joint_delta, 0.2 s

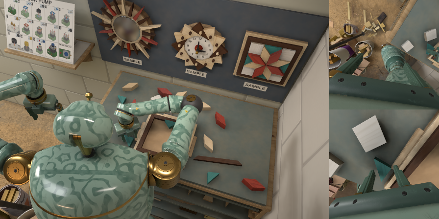R joints 99 25 -100 121 -126 98 42, 369 -62 61, 0 0 -100, 43 -90 0, 50. L joints 137 63 -96 132 164 -123 113, 329 248 277, 0 0 -100, 0 -100 0, 110. Torso joints 287. Base. Camera -289 -239 1136, 61 1 -79, 2 -100 1

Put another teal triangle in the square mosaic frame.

R491501492498490492502500 B500500500
